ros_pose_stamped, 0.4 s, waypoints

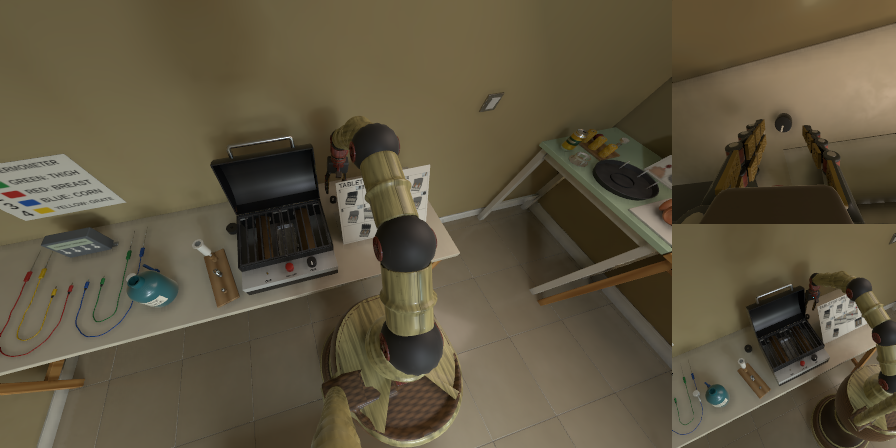R 753 -57 92, -1 10 -100, -23 -97 -9, 60. Base. Camera 47 169 942, 50 -17 -85, -31 -95 0
pose: {position: {x: 0.7534, y: -0.0569, z: 0.0917}, orientation: {x: -0.992, y: 0.117, z: 0.011, w: 0.047}}
gripper: {position: 0.0597}
base: {forward: 0.0000, left: 0.0000, turn_left: 0.000}

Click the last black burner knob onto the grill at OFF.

pose: {position: {x: 0.7458, y: -0.0449, z: 0.0801}, orientation: {x: -0.964, y: 0.265, z: 0.001, w: 0.001}}
base: {forward: -0.0001, left: -0.0008, turn_left: 0.000}
